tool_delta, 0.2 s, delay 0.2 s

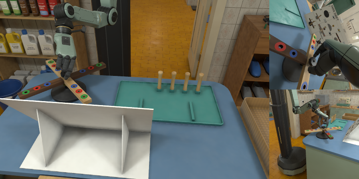R -308 519 799, -31 94 -15, 42 0 -91, 28, tips 19 24 149, 19 89 150, 8 53 89, -13 48 80. Camera 1480, 0 61 79, 100 0 0

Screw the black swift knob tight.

R500498501476487443501t500500500i500500500m500500500r500500500
